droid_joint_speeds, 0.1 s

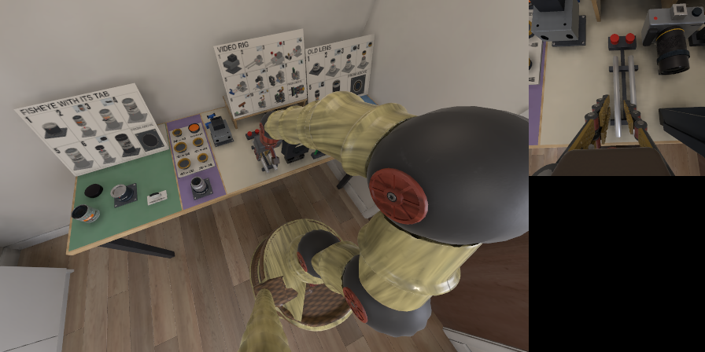R joints -2 -21 37 117 1 27 -2, 480 20 74, 34 2 -94, 5 -100 0, 28. Torso joints 40. Base. Camera 34 170 713, 46 -16 -87, -33 -94 0

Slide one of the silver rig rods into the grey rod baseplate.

[-0.02, 0.18, 0.13, -0.07, -0.05, -0.24, 0.10, 0.79, 0.000, 0.000, 0.000, 0.00]
